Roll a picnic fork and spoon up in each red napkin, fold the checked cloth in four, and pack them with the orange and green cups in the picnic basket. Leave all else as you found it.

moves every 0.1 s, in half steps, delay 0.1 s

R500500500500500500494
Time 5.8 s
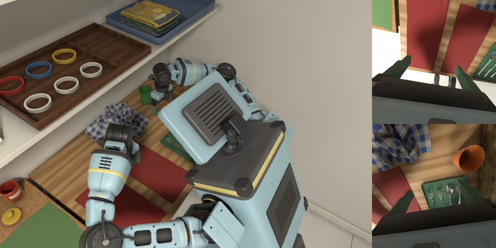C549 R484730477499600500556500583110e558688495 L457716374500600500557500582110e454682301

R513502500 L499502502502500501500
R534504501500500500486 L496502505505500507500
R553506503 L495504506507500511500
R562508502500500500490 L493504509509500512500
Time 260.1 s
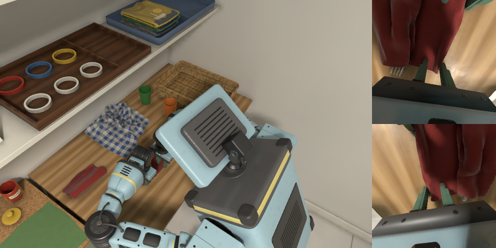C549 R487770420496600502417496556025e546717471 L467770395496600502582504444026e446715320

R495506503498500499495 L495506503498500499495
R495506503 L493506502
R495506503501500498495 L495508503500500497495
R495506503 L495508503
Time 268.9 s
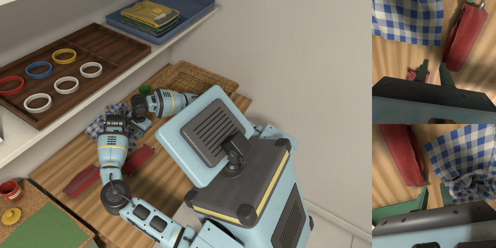C549 R457749449492599506418490556030e536706461 L436750421492599506582510444029e455705343

hold
L500500500
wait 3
L498502499
hold
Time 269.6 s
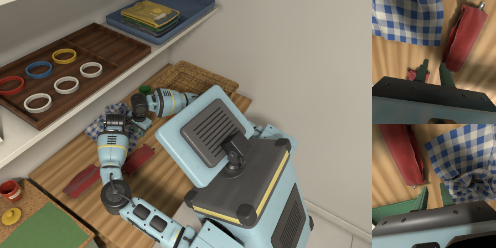C549 R457749449492600506418490556030e536706462 L436750421492599506582510444029e455705343

hold
hold
R502500517 L502500504500500500503
R506500535500500500503 L504500508500500500504
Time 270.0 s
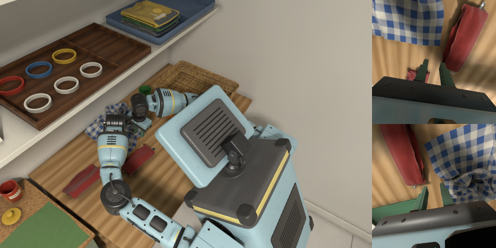C549 R457749450492600506418490556030e536706462 L436750421492599506582510444029e454705343

R507500546 L505500514
R507502549 L505502514498500499500
R508502552 L506504515
R507502553500500500503e514496511 L506504515498500499504
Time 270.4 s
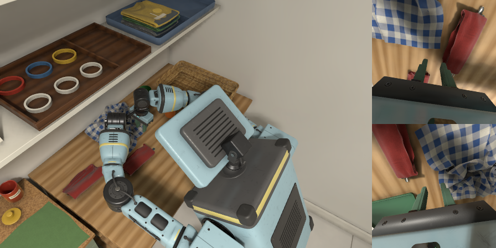C549 R459749458492600506418490556033e539706464 L437750423493600506582509444033e456706346

R507502556e513494510 L505504514
R508504557 L505506514
R507506553 L505508514498500499500
R505506552498502499500 L506510512
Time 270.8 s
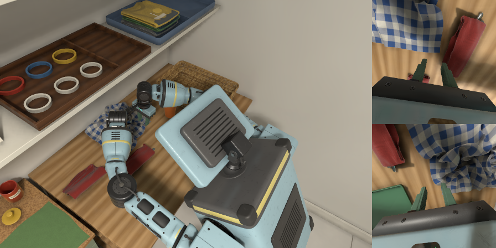C549 R460749472492600506418490556036e541706466 L438751427493600505582508443037e459706350

R506512548 L504514511498500499500
R507522543498500499503 L504518511497500498500
R506530541498500499500 L505520509
R504534536500500497500 L504524508498500499500
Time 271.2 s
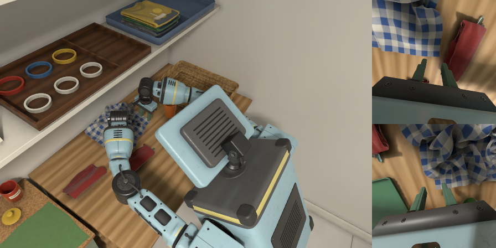C549 R462753483493600504418492557039e541707467 L439755429495600503582506443037e461707354

R502534530500500497500 L502524507500498497500
R500528523500500497500 L502522504500500497500
R500516513 L502512501
R500506503500500500500
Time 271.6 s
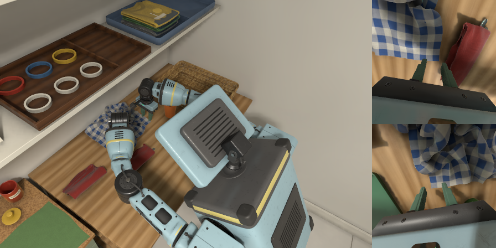C549 R462760489495600503418494557039e539711464 L440760431497600502582504443037e463710356

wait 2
R500500500
hold
R500506500500500500497 L500506500
R502518501498500499497 L500518500498500499500
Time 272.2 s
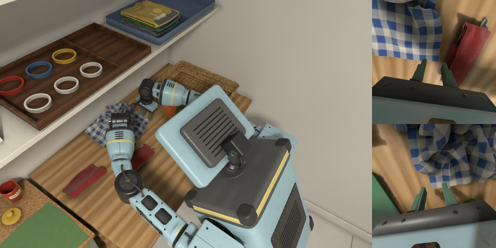C549 R462760489495600503418494557039e539711464 L440760431497600502582504443037e463710356

R503528500 L500528500
R503530500 L501532498
R502528501 L501530498500498500500
R502528501498500499500 L501528498498498499500
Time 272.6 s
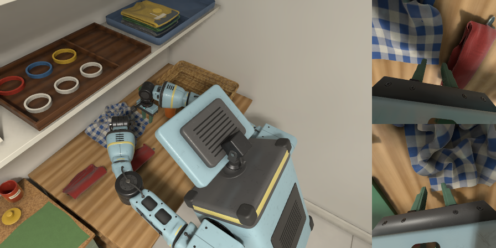C549 R463766489496600503418495557036e539714465 L440766430497600502582503443037e463713356

R502522501 L501522498
R500510500 L500510500
hold
hold
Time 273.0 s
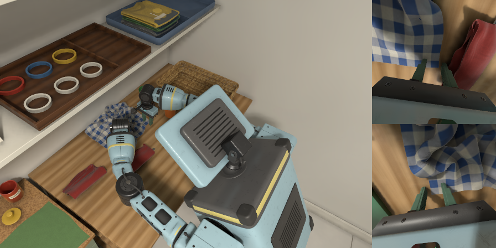C549 R463770489496600502418496557036e539716464 L440770430498600501583502444037e463716356

L500500500
R500502500 L500502500
R500504500 L500504500
R500506500 L500506500
R500508500 L500508500
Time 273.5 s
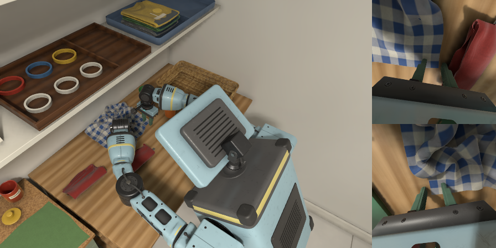C549 R463770489496600502418496557036e538716464 L440770430498600501583502444036e463716356

L500510500
R500510500
R499510502500500500494 L499510502498500499494
R498508503 L496508502
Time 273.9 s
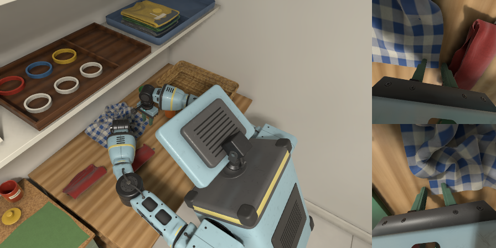C549 R463770489496600502418495557036e538716464 L440770430497600501583503444036e463716356

R495508503500500500495 L496508502498500499494
R495508503 L495510503
R495510503498500499495 L496508502501500498495
R493508505 L495508503
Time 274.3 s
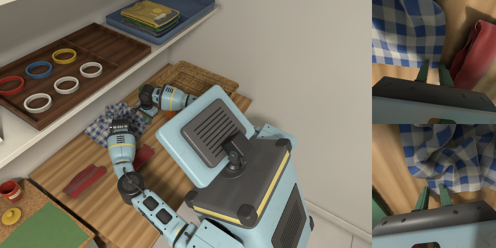C549 R462770489496600503418495557021e537716463 L439770431497600501583503444020e464716358

R495508503500500500494 L495508503498500499495
R496508505 L495508503
R496510505500500500495 L496508502498500499495
R495508503 L495508503
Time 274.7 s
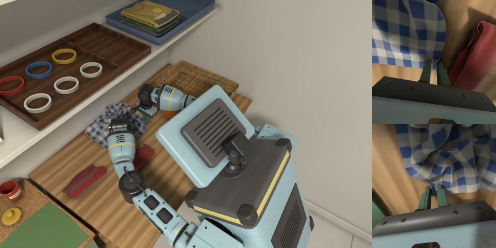C549 R461770490496600503418495557010e535716461 L438770432498600501583503444011e465716359

R495508503498500499497 L495508503500500500497
R495510503 L495508503
R495510503 L495508503
R493508505 L495508503498500499495
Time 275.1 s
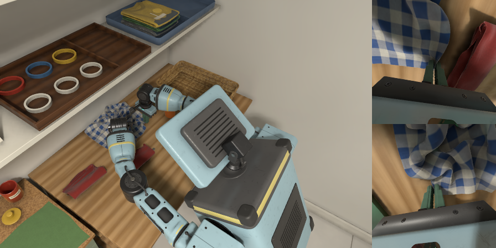C549 R461769491496600502418495557005e533715457 L438770432498600501583503444006e466716360

L495508503
L496510502500500500500
hold
L497508500
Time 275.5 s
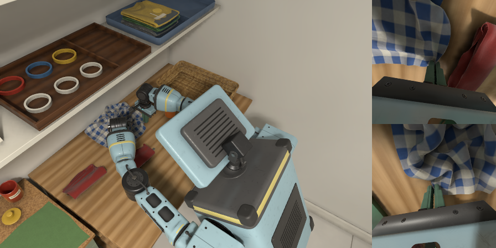C549 R460769491496600502418495557005e530715454 L437770432498600501583502444002e468716361

hold
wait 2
R498496503503500502500 L497494500500500503500
R499482502506500505500 L496480499503500505500
R506470499507500508495 L496468499505500507500
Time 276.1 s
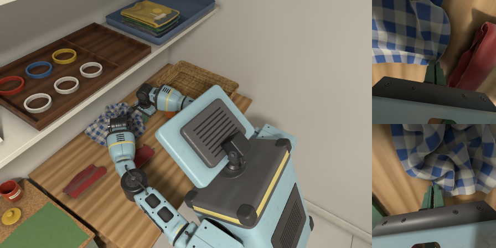C549 R460769491495600504418494557004e532715456 L437769432496600502583504444002e467716360

R505460497505498509500 L497460498505500507500
R505458497507498511500 L495458496505500509500
R505458497507500511500 L492456497509500512500
R507454498509500512500 L489452494510500513500
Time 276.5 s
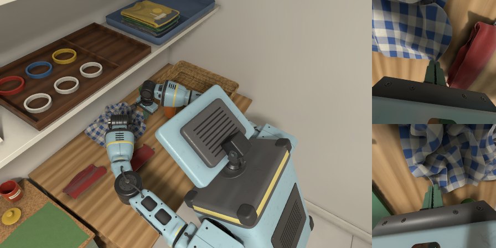C549 R461760490488599509418485555002e541713467 L436760432490599506582512444002e463712356

R507448495507500513500 L486450492510500513500
R507446495507500513500 L483450489510500516500
R507448495510500513500e533476523 L483448489510500516500e481468462
R507446495512500514500e534472521 L483446489510500516500
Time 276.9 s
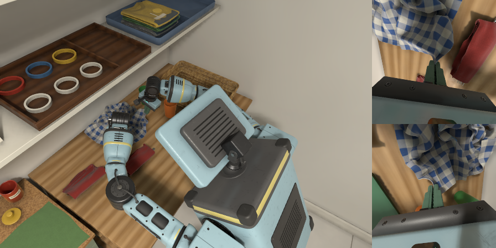C549 R462751490479597514420475555002e549709474 L433751430480597513580524445002e458707348

R509446495510500516500 L484444488512500517500
R509446495511500519500 L484446488514500518500
R509444495512500520500 L483446486515500520500
R509444495514500521500 L484446485515500520500
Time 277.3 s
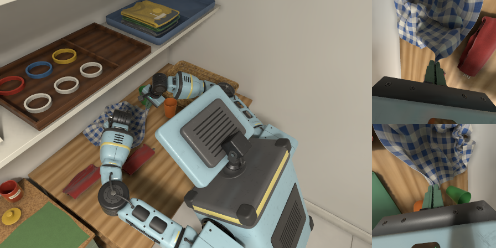C549 R464737488466591524425458551002e557705478 L429737427466591523575542449002e454701340

R509446495514500521500 L485446483512500520500
R508448493514500518500 L487448485512500520500
R507448495514500518500 L487450487514500518500
R507452495512500517500 L489450489512500517500
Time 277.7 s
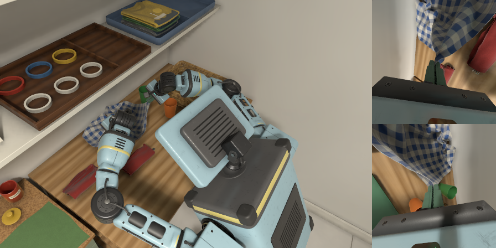C549 R466725487453582533432443546002e565702482 L426725424452582532568558454002e451697332

R505454497510500516500e525484507 L490452487510500516500
R504456498510500516500 L491458488510500516500
R505460497509500515500 L492460491509500515500
R504464498509500512500 L493464492509500512500e499482482
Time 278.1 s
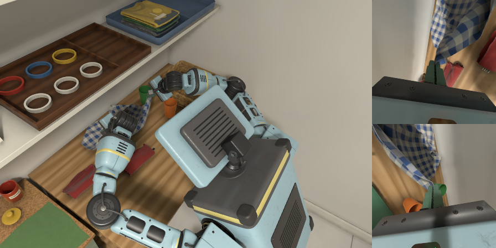C549 R468715486443572539440431541002e569699483 L424715421443572539560569459002e449693326

R503470500507500511500 L495470493507500511500
R501482498 L497482495505500507500
R500494500502500501500
hold
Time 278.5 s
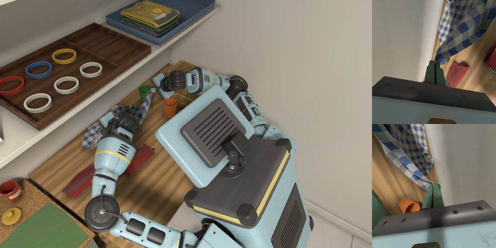C549 R468709486439567542445426538002e572697484 L423709420439567542556574462002e449691323

hold
hold
hold
hold
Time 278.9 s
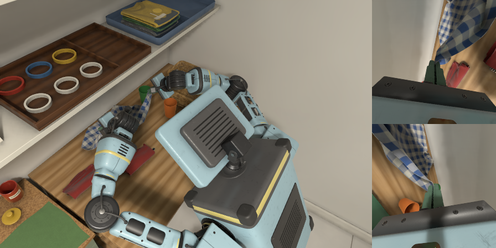C549 R468709486439567542444426538002e572697484 L423710420439567542556574462002e449691323

hold
hold
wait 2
R499500502 L499500502
R498500503 L498500503 B498501500
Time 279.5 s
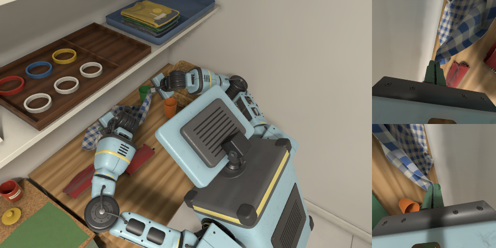C549 R468709486439567542444426538002e572697484 L423710420439567542556574462002e449691323

R495500506 L495500506 B496501500
R492500507 L494498508 B494501500
R490500510 L491498511 B493501500
R487500513 L489500514 B492502500
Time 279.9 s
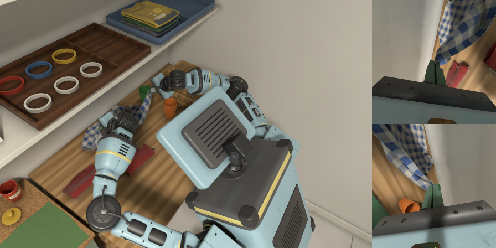C549 R468710486439567542444426538002e572697482 L423710420439567542556574462002e451691323

R486500515 L485500516 B490503500
R485500516 L483500515 B488503500
R484498518 L485498516 B487502500
R482498519 L483498522 B487502500
